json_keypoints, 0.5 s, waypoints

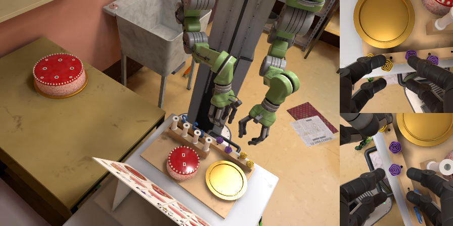R 441 46 164, 21 26 -94, 79 -61 0, 28, tips 18 -22 147, 18 22 146, -18 22 146, -18 -22 146. L 484 155 163, 30 -17 -94, -47 -88 1, 27, tips 18 22 147, 18 -22 146, -18 -22 146, -18 22 146. Base. Camera 1157 -51 990, -63 -11 -77, -28 95 10
{"right": {"points": [416.1, 14.8, 276.8, 422.2, 60.9, 163.7, 459.7, 31.7, 163.8], "thumb": [18.4, -21.9, 146.9], "index": [18.4, 21.6, 146.4], "middle": [-18.4, 21.6, 146.4], "ring": [-18.4, -21.7, 146.4]}, "left": {"points": [447.6, 175.1, 275.7, 472.5, 134.2, 163.2, 494.6, 176.1, 162.8], "thumb": [18.4, 21.8, 146.7], "index": [18.4, -21.5, 146.2], "middle": [-18.4, -21.5, 146.2], "ring": [-18.4, 21.5, 146.2]}, "base": [0.0, 0.0, 0.000]}

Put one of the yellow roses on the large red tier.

{"right": {"points": [413.9, 7.2, 277.4, 420.1, 54.3, 164.6, 458.0, 24.8, 164.6], "thumb": [18.4, -22.1, 146.9], "index": [18.4, 22.0, 146.4], "middle": [-18.4, 22.0, 146.5], "ring": [-18.4, -22.1, 146.4]}, "left": {"points": [445.5, 167.7, 277.7, 470.6, 127.3, 164.9, 492.9, 169.5, 164.9], "thumb": [18.4, 21.8, 145.9], "index": [18.4, -21.8, 146.3], "middle": [-18.4, -21.9, 146.3], "ring": [-18.4, 21.9, 146.3]}, "base": [3.3, 7.5, 0.023]}
